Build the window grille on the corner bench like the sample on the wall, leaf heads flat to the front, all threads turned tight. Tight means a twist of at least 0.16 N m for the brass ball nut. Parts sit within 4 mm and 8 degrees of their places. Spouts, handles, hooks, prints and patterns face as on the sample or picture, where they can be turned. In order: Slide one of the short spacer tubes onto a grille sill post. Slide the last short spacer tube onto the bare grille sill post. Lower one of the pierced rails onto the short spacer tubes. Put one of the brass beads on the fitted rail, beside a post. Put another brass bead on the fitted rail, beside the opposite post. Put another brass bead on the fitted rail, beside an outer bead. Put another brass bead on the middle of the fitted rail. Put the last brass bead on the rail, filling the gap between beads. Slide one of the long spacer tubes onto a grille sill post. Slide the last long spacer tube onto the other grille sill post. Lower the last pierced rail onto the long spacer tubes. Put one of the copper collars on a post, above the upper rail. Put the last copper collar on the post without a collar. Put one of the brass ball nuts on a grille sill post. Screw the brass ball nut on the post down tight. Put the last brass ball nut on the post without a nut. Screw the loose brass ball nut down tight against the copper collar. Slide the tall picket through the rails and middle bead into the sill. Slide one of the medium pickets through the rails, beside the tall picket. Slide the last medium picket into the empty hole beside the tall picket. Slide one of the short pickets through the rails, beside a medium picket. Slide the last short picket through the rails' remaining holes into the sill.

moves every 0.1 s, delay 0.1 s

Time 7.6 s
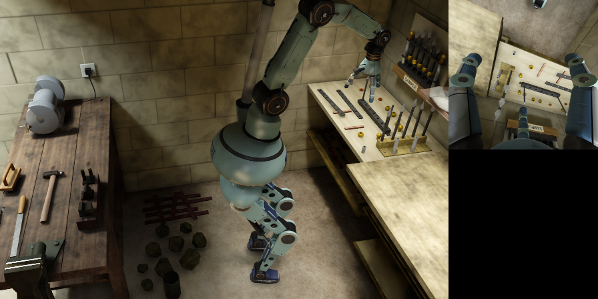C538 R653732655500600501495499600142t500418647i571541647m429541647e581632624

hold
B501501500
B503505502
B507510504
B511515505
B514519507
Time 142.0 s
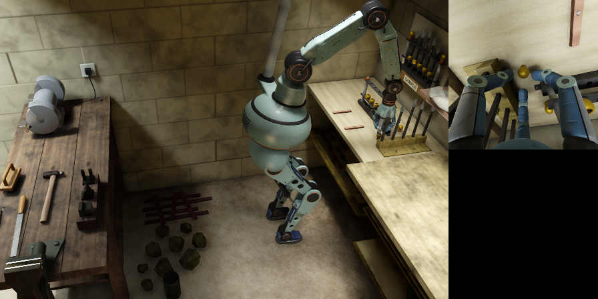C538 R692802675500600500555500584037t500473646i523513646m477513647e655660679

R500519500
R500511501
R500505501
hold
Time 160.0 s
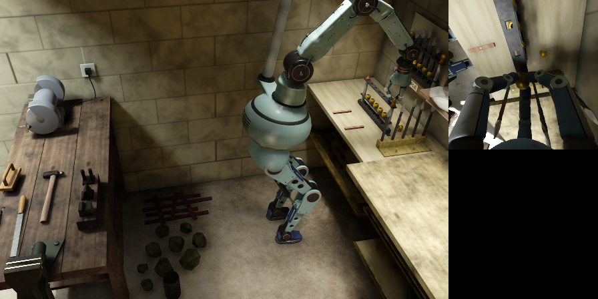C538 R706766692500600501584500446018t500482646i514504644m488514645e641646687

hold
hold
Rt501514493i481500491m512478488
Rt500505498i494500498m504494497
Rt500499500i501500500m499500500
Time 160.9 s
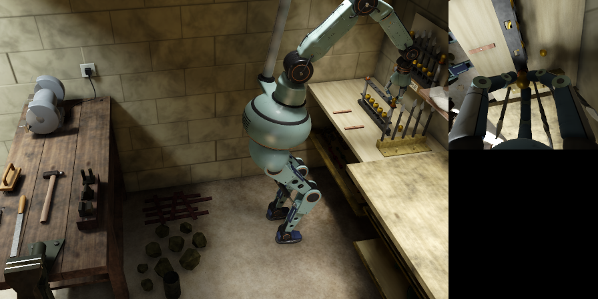C538 R706766691500600501583500445026t500478646i518506645m485516645e641646687

Rt500497501i505507502m494498501
R500499500i502503501
R500493500
R501486500
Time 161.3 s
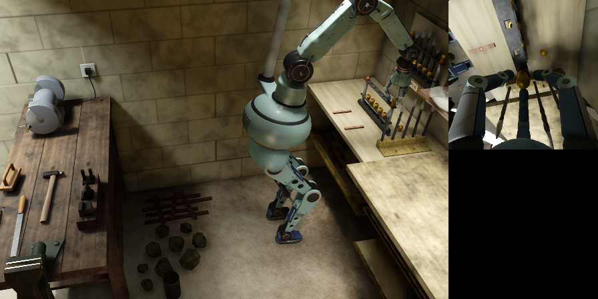C538 R706766691500600501583500445037t500473647i523514646m478514646e640646687

R503480500
R508478501500501501500
R518485503500502501500m499500500
R527496504
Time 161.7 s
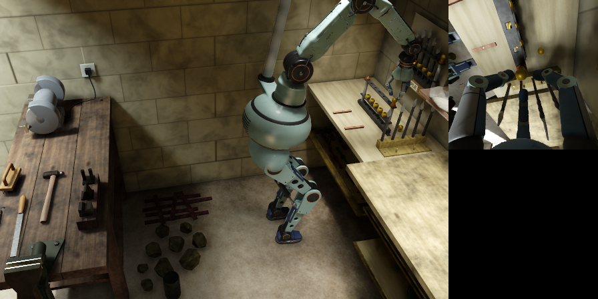C538 R710757692500600501583501444037t500474647i523514646m477514646e639645687

R531514504500501500500
R529531503
R524544502499500501500
R519550501499501502500
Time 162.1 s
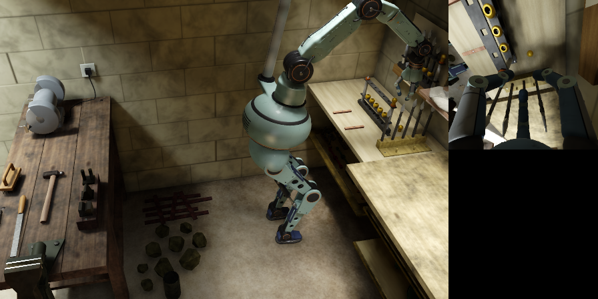C538 R721766693499600501582501443038t500474647i523514646m477514646e652657688

R513552500499501503500
R507551499
R501545499500499499500
R497534498501498496500
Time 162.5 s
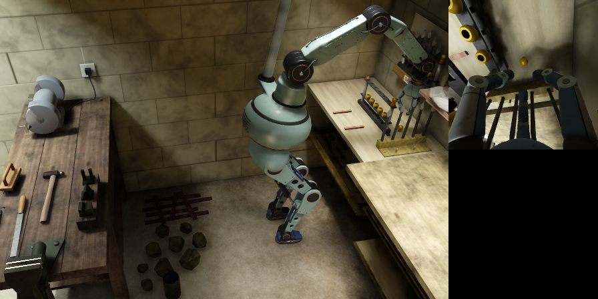C538 R726790693495600499582503443038t500474647i523514646m477514646e662671688

R496523498501498496500
R497514499501498497500
R498506500
R500502500
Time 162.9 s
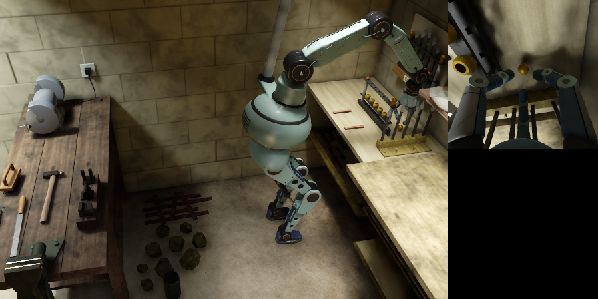C538 R725797692499600501583501445038t500474647i523514646m477514646e663673688

hold
hold
R500505500
R499512501500500499500
R500519501
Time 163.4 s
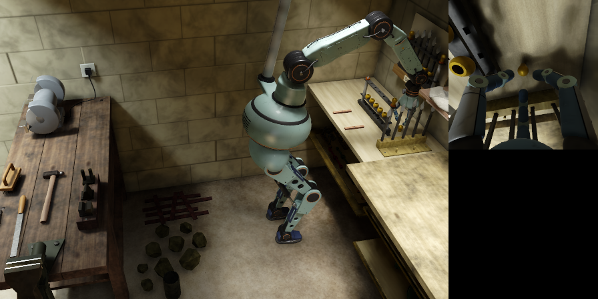C538 R725799692500600501583501445038t500474647i523514646m477514646e664674688

R500522500
R500518500
R500511500
R500505500
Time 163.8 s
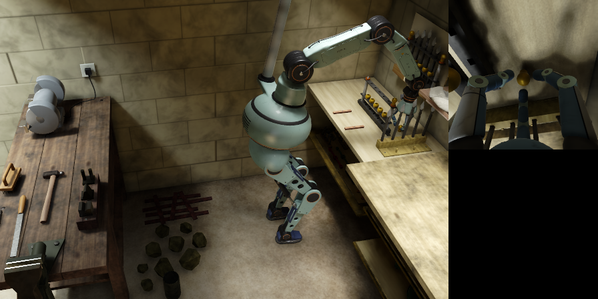C538 R725807693500600501583500445038t500474647i523514646m477514646e667679688

R500502500
hold
hold
Rt500506500i495497500m505497500
Rt500513500i490494500m510494500
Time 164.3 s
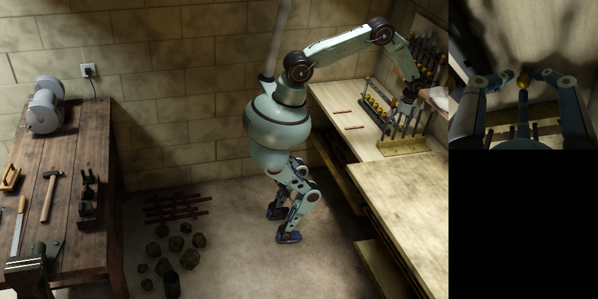C538 R725808693500600501583500445037t500474647i523514646m477514646e667680688

Rt500512500i490494500m510494500
Rt500502499i498498499m502498499
Rt500504497i495496496m505497496
Rt500508494i489494493m511494493
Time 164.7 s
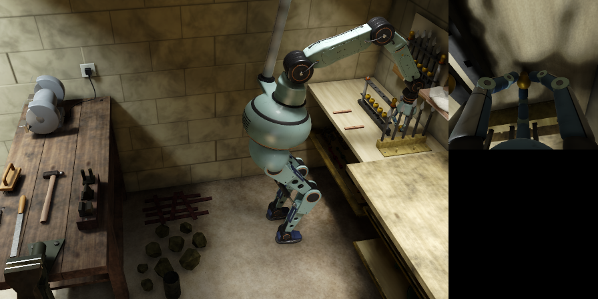C538 R725808693500600501583500445023t500481647i517510647m483510647e667680688

R500499500t500511495i487493493m513493493
R500493500m512493494
R501486502500499500500t500509496
R504477508500497502500
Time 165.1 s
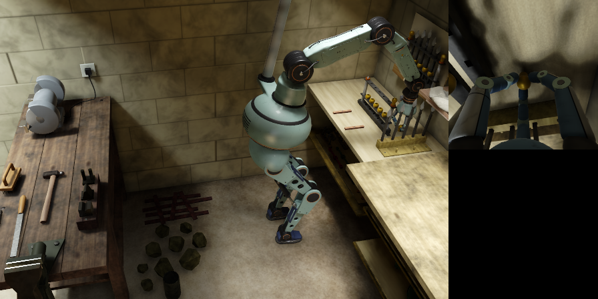C538 R725806693500600501583500445021t500483646i516510646m484510646e666678689

R506470516500494503500
R505464524500490503500
R501462530500487503500
R492462534500487501500
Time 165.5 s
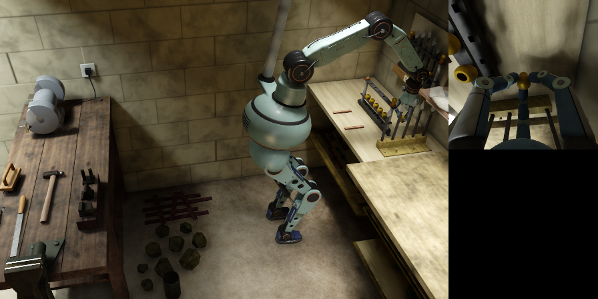C538 R726792701497600500589503455021t500483646i516510646m484510646e662672693

R485464535500487500500
R479466535501488499500
R476467534501488498500
R475468533501489498500
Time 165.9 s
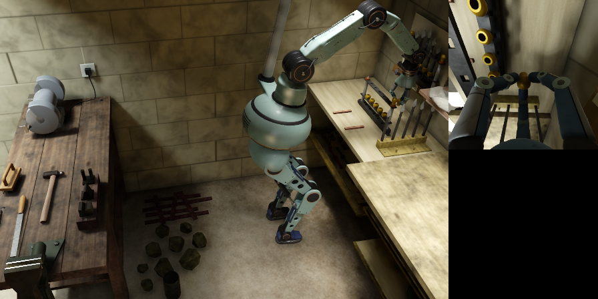C538 R719777716498600500596502473021t500483646i516510646m484510646e652660699

R475467533501489499500
R477467534500488500500
R478468535500488500500
R478473537500488500500
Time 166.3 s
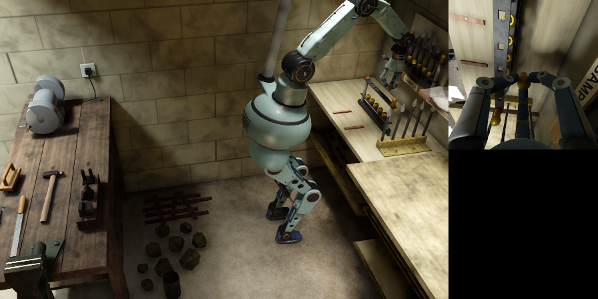C538 R709763731500600500600500490021t500483646i516510646m484510646e641650703

R477478539500488500500
R475489541500487501500
R475500541501487501500
R479508534501489500500
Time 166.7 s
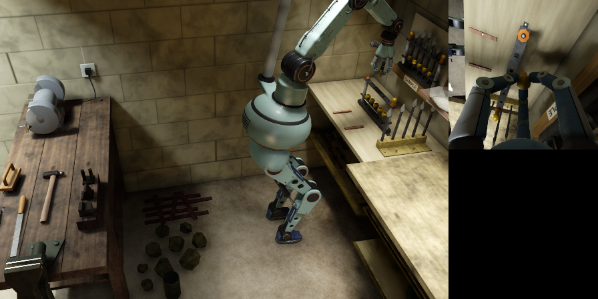C538 R698756748500600500600500509021t500483646i516510646m484510646e635647709

R483511526501492500500
R490511515500495500500
R495509507
R499505502
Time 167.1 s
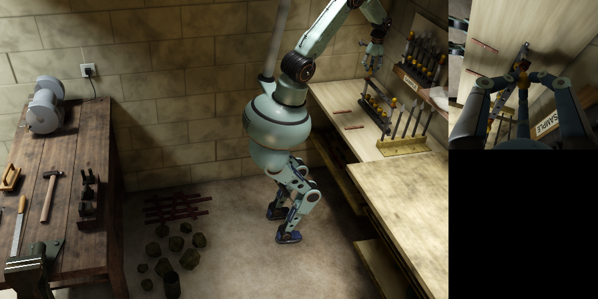C538 R692760757500600500598500520021t500483646i516510646m484510646e635649713

R500501500501500500500
hold
hold
R499503500499500498500
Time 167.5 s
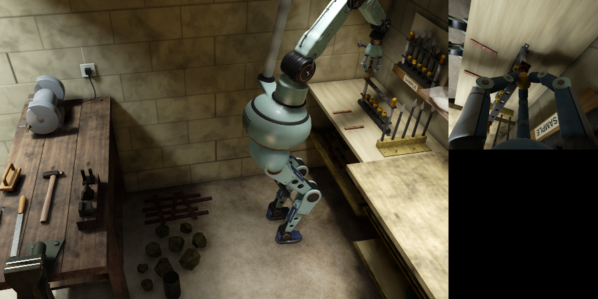C538 R692761757500600501598500520021t500483646i516510646m484510646e635649713

R499506500498500496500
R499508501498500496500
R499508501
R500508500500500500500
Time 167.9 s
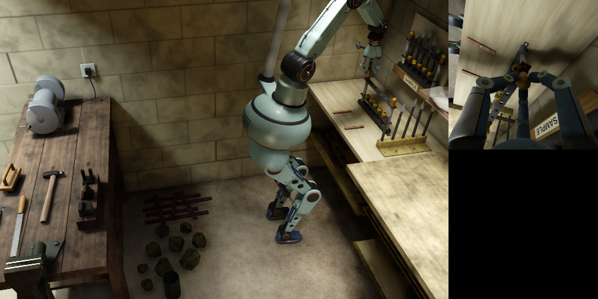C538 R691764758505600499598496520021t500483646i516510646m484510646e635649714

R501506499501500502500
R501503500501500504500
R501501500501504504500
R501500500501523502500
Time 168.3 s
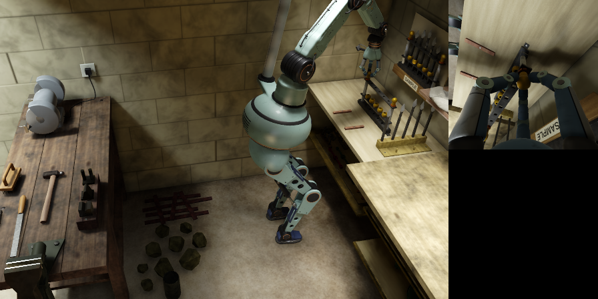C538 R692766758501600500598499519020t500483646i516509645m484509646e637651714

R501500500501544500500
R501500500501553500500
R500500500500556500500
R500500500500556500500
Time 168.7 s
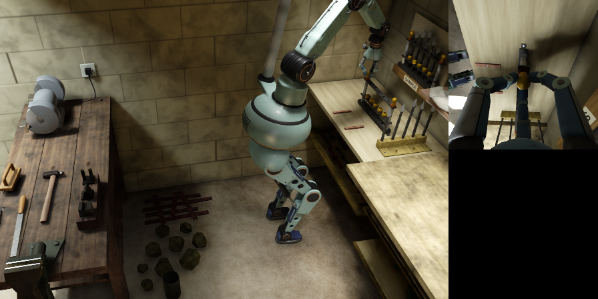C538 R692766758500600501590501457020t500483646i516509645m484509645e637651714

R500500499500553500500
R500500499500533500500
R500500500500512500500
hold
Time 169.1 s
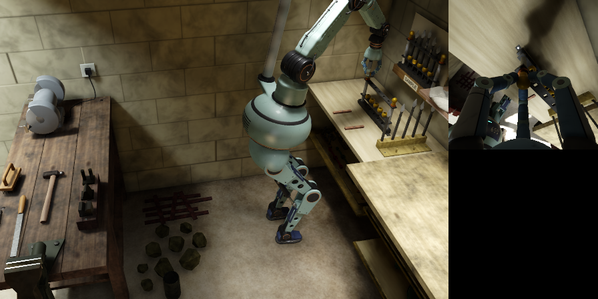C538 R692766758500600501550501413020t500483646i516509645m484509645e637651714

hold
R500501499t500507497i491496496m508495496
Rt500502499i497499499m503498499
Rt500499500i501501500m499501500
Rt500497500i503502500m497502500
Rt500495500i504503500m496503500
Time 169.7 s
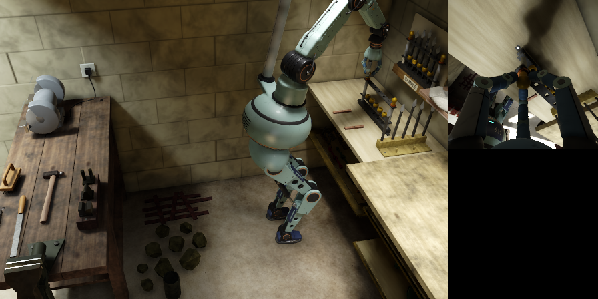C538 R692766757500600501549501413025t500480646i518510646m482510646e637651714

Rt500492500i507504500m493504500
Ri505503501m495503501
hold
R500500501500496500500
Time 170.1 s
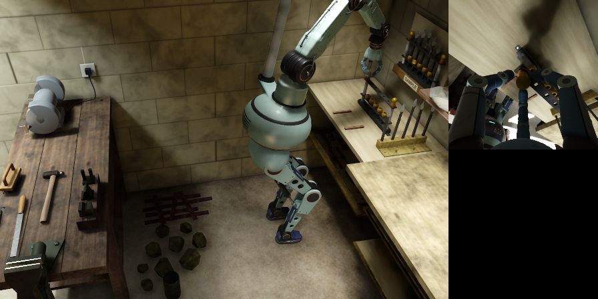C538 R692766757500600501549501413038t500473646i524513646m477513646e637651714

R500500501500477500500
R500500500500456500500
R500500500500446500500
R500500500500445500500
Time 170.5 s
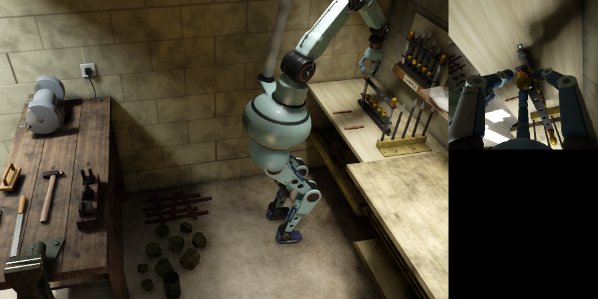C538 R692766758500600501587500451039t500472646i524513646m477514646e637651714

R500500500500444500500
R500500500500444500500
R500500500500444500500
R500500500499444500500
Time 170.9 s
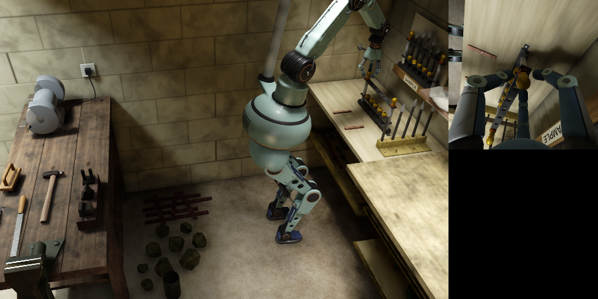C538 R692766758500600501595500532039t500472646i524513646m477514646e637651714

R500500500499444500500
R500500500500444500500
R500500500500444500500
R500500500500443500500
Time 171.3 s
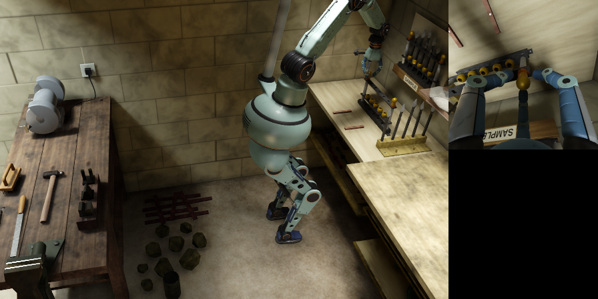C538 R692766758500600501540499592039t500472646i524513646m477514646e637651714

R500500500500444500500
R500500500500444500500
R500499500499444500500
R500500500499444500500
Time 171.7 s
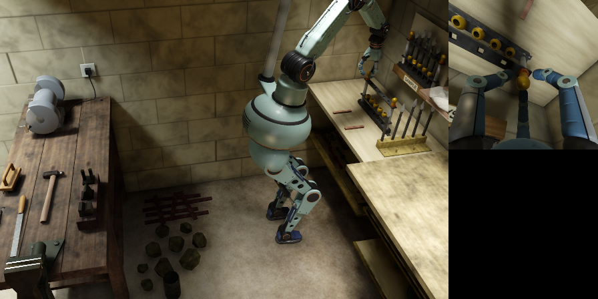C538 R692766758500600501458499591039t500472646i524513646m477514646e637651714

R500500500500444500500
R500500500500444500500
R500500500500444500500
R499501500500448500500
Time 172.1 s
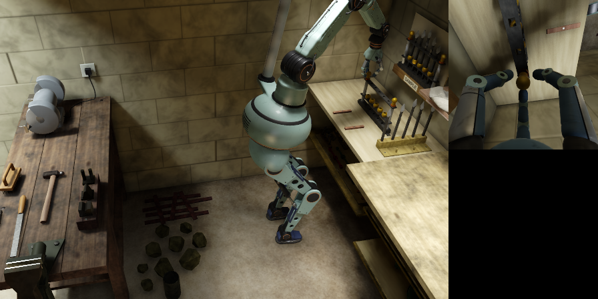C538 R692766758500600501404500529039t500472646i524513646m477514646e637651714

R493503500500467500500
R486505499
R486504494
R489501488t500501500
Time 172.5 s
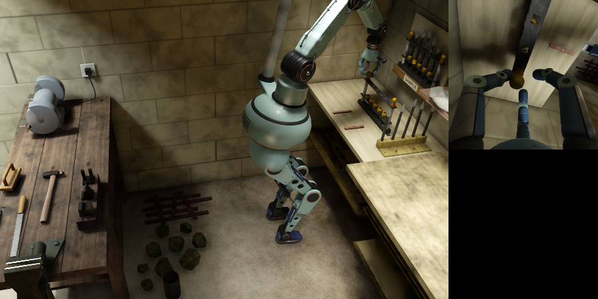C538 R688768757500600501400500501042t500468647i524513646m477514646e636649714

R488500489
R486500494t500506499
R485500503t500507498
R487500510t500508498
